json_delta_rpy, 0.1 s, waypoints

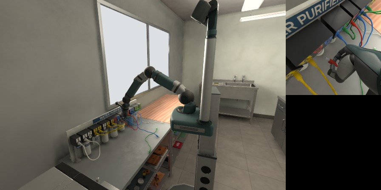R 660 -31 192, 21 58 -79, 6 -81 -58, 0, tips 18 36 105, 19 58 107, 6 45 63. Base. Camera -6 1002 768, 37 -90 -25, -93 -37 -4

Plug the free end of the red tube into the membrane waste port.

{"arm": {"position": {"x": 11.8, "y": 1.1, "z": -11.1}, "rotation": {"roll": 1.1, "pitch": 1.2, "yaw": -5.0}, "thumb": {"thumb_x": 2.0, "thumb_y": 17.4, "thumb_z": -10.5}, "index": {"index_x": 3.8, "index_y": -19.5, "index_z": -13.3}, "middle": {"middle_x": 0.0, "middle_y": -1.0, "middle_z": 1.2}}, "base": {"forward": 0.1, "left": 0.0, "turn_left": 0.0}}
